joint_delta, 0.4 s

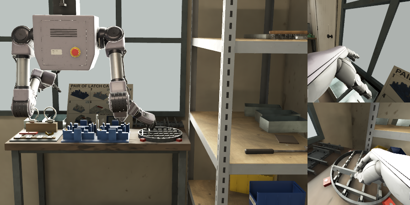R joints -39 6 111 -49 -54 129, 267 -399 57, 55 -5 -84, 0 -100 6, 0, tips 15 41 123, 21 55 125, 5 55 125, -12 43 55, -28 40 51. L joints -19 -1 140 157 55 -105, 450 199 256, 75 -25 -61, -46 -86 -22, 96, tips 15 12 123, 26 -105 124, 5 -106 125, -16 -106 122, -40 -102 103. Torso joints 543. Base. Camera -1845 -381 589, 98 -2 -18, -2 -100 1

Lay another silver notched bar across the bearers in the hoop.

R509487483468497506500t507539476i498477488m500481488r500499501l500500500
